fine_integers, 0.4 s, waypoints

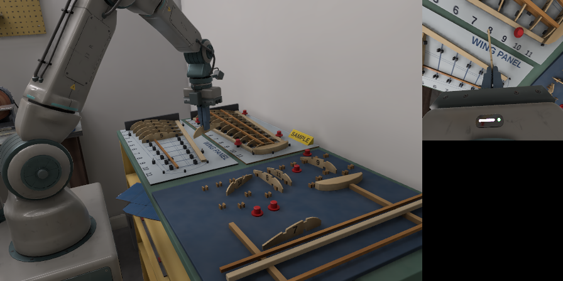R 504 252 89, 1 0 -100, 54 -84 1, 2. Base. Camera 161 -662 387, 34 88 -34, 92 -39 -7
50393,25161,8948,30075,8840,92,181,0,0,0

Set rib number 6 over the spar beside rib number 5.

41149,38316,7359,31381,1016,-51,0,0,0,1
